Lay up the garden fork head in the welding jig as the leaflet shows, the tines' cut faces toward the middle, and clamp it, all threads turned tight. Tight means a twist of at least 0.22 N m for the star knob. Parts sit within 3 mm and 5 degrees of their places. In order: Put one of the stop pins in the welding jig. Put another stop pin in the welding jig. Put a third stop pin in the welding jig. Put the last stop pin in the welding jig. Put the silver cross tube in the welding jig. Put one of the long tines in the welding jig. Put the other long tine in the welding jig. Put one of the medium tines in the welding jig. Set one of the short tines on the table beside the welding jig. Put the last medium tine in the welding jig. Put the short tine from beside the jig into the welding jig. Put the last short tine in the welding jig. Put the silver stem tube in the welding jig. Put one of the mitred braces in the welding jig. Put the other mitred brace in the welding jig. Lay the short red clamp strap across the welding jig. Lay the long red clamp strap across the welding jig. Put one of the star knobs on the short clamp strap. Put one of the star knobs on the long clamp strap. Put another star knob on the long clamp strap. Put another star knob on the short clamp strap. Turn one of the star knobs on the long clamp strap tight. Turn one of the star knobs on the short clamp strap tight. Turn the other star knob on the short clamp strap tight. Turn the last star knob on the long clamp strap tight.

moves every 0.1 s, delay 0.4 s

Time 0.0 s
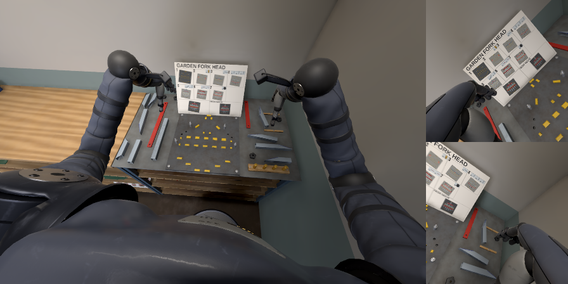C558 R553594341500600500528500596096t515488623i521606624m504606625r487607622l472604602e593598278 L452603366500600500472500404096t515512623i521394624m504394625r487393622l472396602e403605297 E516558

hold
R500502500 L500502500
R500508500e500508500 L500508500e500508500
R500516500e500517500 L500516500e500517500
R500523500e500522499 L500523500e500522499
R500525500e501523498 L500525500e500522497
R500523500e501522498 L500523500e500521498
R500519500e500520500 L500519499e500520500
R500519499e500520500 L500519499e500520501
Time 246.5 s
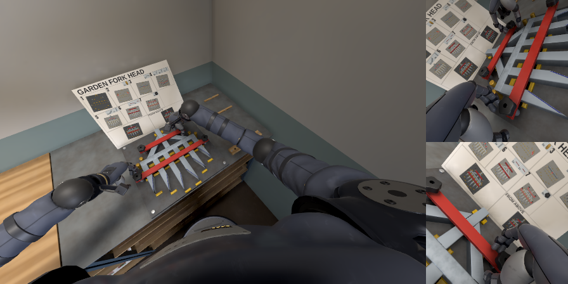C556 R457642364500600500424500565041t516521625i523573626m507579626r490540566l479539559e547607313 L417642300499600500500500400040t514479624i522421626m506427625r490460566l479461559e370583210 E486556

R473500496m500501500 L479501515m500501500
R472500483i500501500 L469501507
R480499474 L467500497i500499500
R489499471t509507500 L471500488t491496500
R502500478t508509500 L480500482t486494500
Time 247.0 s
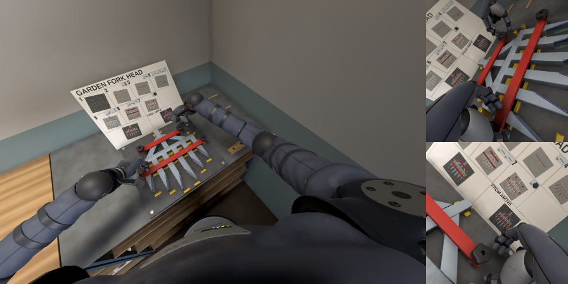C556 R458642375500600500424500565038t515520625i523573625m506573625r490540566l479539559e542603316 L426642305499600499499499400038t515480624i523428625m506426625r490460566l479461559e373596218 E486556

R515502491t502503500 L501501481t493496500
R527501505t499500500 L520500485t497499500
R528500516 L531499493t499500500
R522500526 L538500501i501504500
R513501527m499491498 L535500509t501500500i504510500
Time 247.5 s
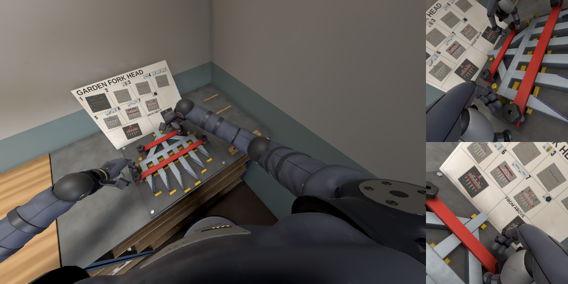C556 R453642364500600500424500565039t516520624i523574625m506574625r490540566l479539559e542606313 L414642303500600500499500400039t517481624i524426625m506427625r490460566l479461559e369583212 E486556

R500499522i499495499m500497499 L523499516i501508499
R485498509i500498500 L500498519i501502500m501503499
R472500495m500501500 L479501515i500499500
R472501484 L469501507
R481499474e495505495 L467500497
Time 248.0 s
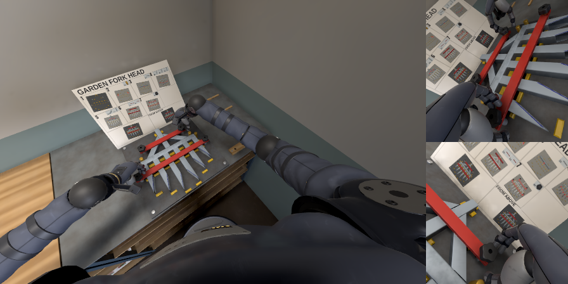C556 R462643372501600500424501565039t515520624i524575625m506574625r490540566l479539559e548605314 L426642301500600500500500400040t514480624i523425626m506424626r490460566l479461559e374594214 E486556

R490499471t510507500 L470501488t491498500m500499500
R502500478t509509500i500501500 L480500482501500501500t486494500
R514502490t502503500 L501501480t493496499
R527501505t499500500 L520500485t497499500
R528500517 L531499494
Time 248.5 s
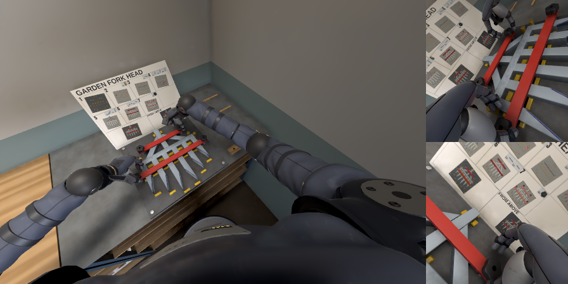C556 R453642371501600500424501565046t506512624i524573625m506574625r490540566l479539559e539604314 L420642307501600499499499400041t530483624i524427625m507427625r490460566l479461559e371590216 E486556

R522501526 L537500501
R513501527i499497500m499492499 L533500509t501500500i501511499
R499499521i499494499 L520499516i501506499m501507499
R483498509m500499500 L498499519500501500500i500501500
R473500496i500499500m500501500 L479500515i500499500m500501500
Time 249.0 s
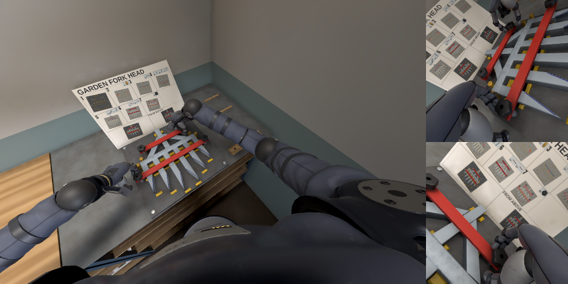C556 R460642366500600500424500565043t516520624i524577626m507581626r490540566l479539559e549606313 L420642299499600500500500400044t514480624i522417626m506425625r490460566l479461559e371587211 E486556

R473500484i500501500 L470500507
R481499474 L468500497t496499500i500499500
R489500470t510507500 L470500488t491497500
R501500477t508509500 L480500482t487493500
R515501491t502502500 L501502481t493495499
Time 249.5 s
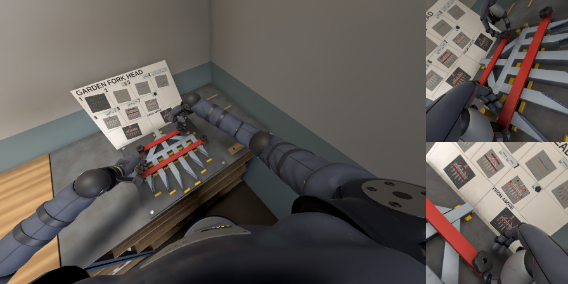C556 R456642374501600500424501565040t512518624i524573625m506573625r490540566l479539559e541602316 L424642307500600499499499400039t519481625i524427625m506427625r490460566l479461559e374596218 E486556

R527500505t499500500 L521500485t497499500
R528500517 L531498493e508519505
R522501526t499499500m499495499 L537500501t501501500e514531513
R510501520i499497500m499491499 L526500506i501511499
R493499502i499494500m500497500 L504499508i501508499m502504499
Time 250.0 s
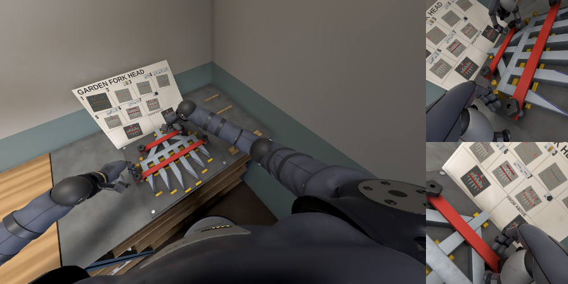C556 R455642363501600500424500565038t517521624i524574625m506574625r490540566l479539559e546607313 L416642301500600500499500400038t515480625i524426625m506427625r490460566l479461559e370583210 E486556

R484498492 L487499508i500502500m501505499
R487500493i500499500m500501500 L487500503i500499501m500501500
hold
R500500500 Li500499500
hold
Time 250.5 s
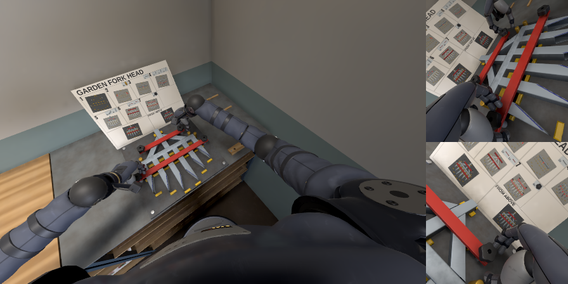C556 R459642370500600500424500565039t515520624i524574625m506573625r490540566l479539559e545605314 L423642302500600500499500400038t515480624i523427625m506425625r490460566l479461559e372592214 E486556

hold
R500500500500518500500t500504500i500496500m500496500 L500500500500485500500t500496500i500505500m500504500
R499500500500533500500i500495500m500495500 L499501500500472500500t500495500m500505500
R499500499500524500500t500504500i500495500m500495500 L500500500500480500500i500505500m500505500
R500500500501510500500t500504500i500495500m500495500 Lt500496500i500505500m500505500
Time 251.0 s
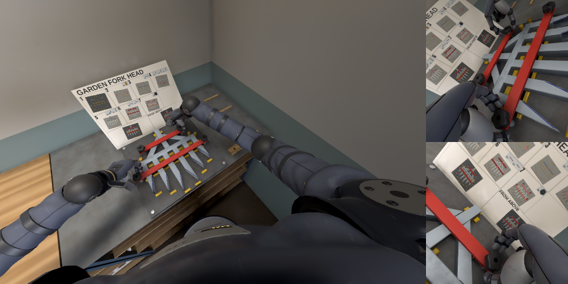C556 R457642369500600500424500565039t515520624i524573625m506574625r490540566l479539559e544605314 L420642303500600500499500400038t515480624i524426625m506427625r490460566l479461559e371590214 E486556

R501500501t500504500i500495500m500499500e500499502 L501499501500500501500t500501500i500501500m500505500
R501500500500501500500t500501500i500499500 Lt501494499i500503499m500503499
Rt501511497i499495498m500495498r500500499l500500499 L500500500500501500500t502482496i499507498m500507497r500500498l500500498
R500500500500505500500t501521494i498491497m499490496r500500497l501500497 L500500499500505500500t503473491i498512496m499510495r500500497
R500500500500524500500t501513497i499494498m500494498 L501500500500524500500t503474492l501500497
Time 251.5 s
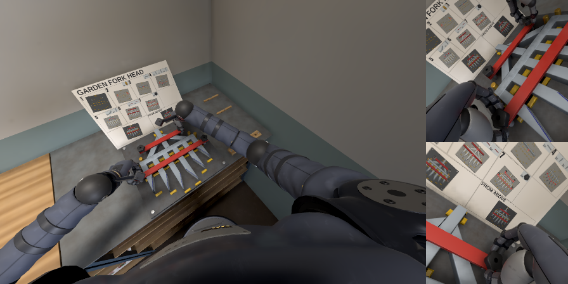C556 R457642369500600500449500586030t515523624i524568626m506569625r490540566l479539559e540608311 L421642303500600500525500403030t515476624i524432626m506431626r490460566l479461559e377599215 E486556

R501500500500543500500t502515496i499492498m500493498r500500497l501501497e470497494 L501500500499543500500t502474492i498513497m500512496r500500497
R500500500500546500500t503518495i499491497m500492497r500500497l501501498e470486503 L501500500500547499500t501472491i499515496m500513496r500500497l501499498e476452503
R500500500500542500500t504520494i498489497m499490496l500500498e472478510 L502500500500542499500t497472490i499518495m501512495l500500498
R501499500500539500500t507524492i498488496m499488495r500500497l500500498e470474510 L503500499500539499500t494472490r500500497l500500498
R502499500500538499500t508527491i497487496m499487495l500500498e468471508 L503499499500538499500t492472490m501510496l500500498
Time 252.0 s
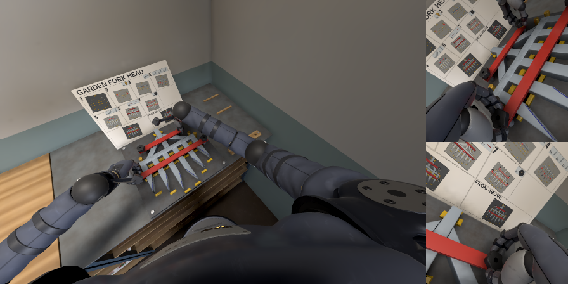C556 R457642369500600500457500590026t515525624i524567625m506567625r490540564l479539557e537608310 L421642303499600499516500401026t515474624i523433625m506433625r490460564l479461558e374593214 E486556

R502499500500535499500r500501497l500501498e468471505 L503499499500535499500
R502499500500528500500l500501498e473474503 L503499498500529499500t490472489r500499498l500499498
R502499500500520500500t508527490r500501498 L504499497500522499500
R502499499500511500500e488489499 L504499497500512500500t487473489l500499498
Rt510528490r499501499l500501499 Lr499499499
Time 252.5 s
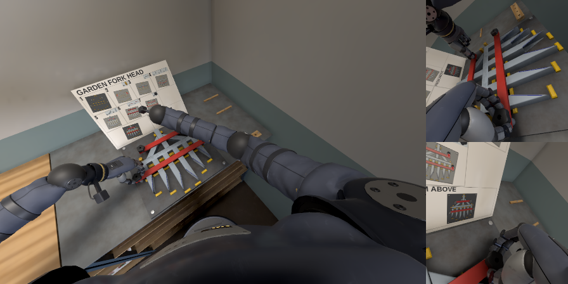C556 R457642368500600500542500591025t512526624i525566625m506567625r490540560l479540554e521597313 L420642303499600500436499424023t523473624i523432625m505436624r490460559l479460554e366578218 E486556

Lt486473489l500499499
hold
Rt507518495i498491497m500491497 Lt493481494i499512497m501506497
R502498500t501504499i500498499m500498499 Lt498496499i500503499m500502499
R502497500t500499500i500501500m500501500e501496503 L503498497t501501500i500499500m500499500l500501500
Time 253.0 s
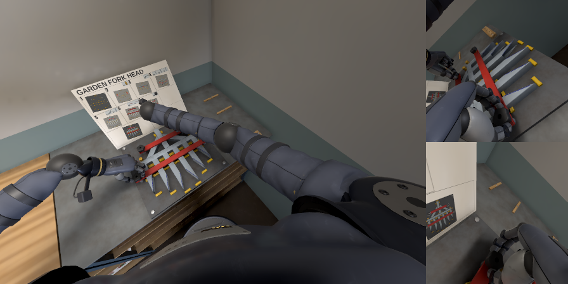C556 R457642369500600500568500574025t512526623i524566625m505567625r490541557l479541551e512588313 L420642303500600501416500446023t523473624i523432626m505437625r490459557l478459551e367579222 E486556

Rt500498500i500502500m500503500e502494504 L503497497499502500500t501502500i500498500m500498500
R501497499t500498500i500504500m500504500 L503497497t500503500i500497500m500496500
Rt501496499i500505500m500505500r500499501l500499501 Lt499504500i500495500m500494500r500501501l501500501
Rt502497500m500503500r500500502l500500503 Lt496505500i500497500m501493500r500500503l501500503
Rt503498500r500499506l500499503 Lt494503500r500501503l501501503
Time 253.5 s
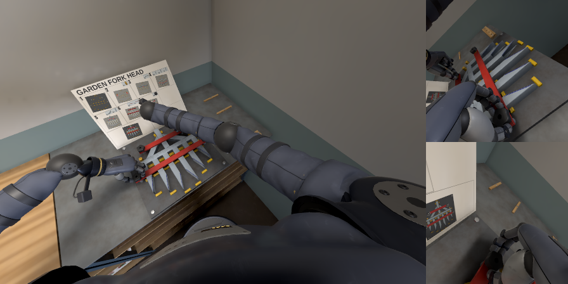C556 R457642369500600500568500574028t512524624i524567625m506568625r490542557l478542551e513587314 L420642303500600501415500447026t523474624i524431626m504436625r490459557l478458551e367579222 E486556

Rt502500501m501501501l501497504 Lm501498500r500501507l501502506
Rr500500503l501498505 Lt496500500m501500500l500501504
Ri499501500r500500502 Ll500500504
R500499499r500500502l500501503 Lr500500502l500500502
Rt501500500r500499503l500500502
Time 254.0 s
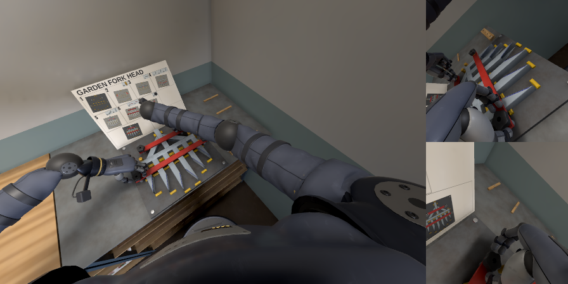C556 R457642369500600500568500573038t513520624i524572625m506573625r490541559l478541553e512587315 L421641303500600500415500448038t519480624i524426626m505427625r490459559l478460554e366580222 E486556

Rr500500502
hold
Rr500500501
R500500500500499500500 Lt500498500i500503500m500501500
R499500501500484500500e520498513 L500501500500490500500t500495500i500506500m500505500
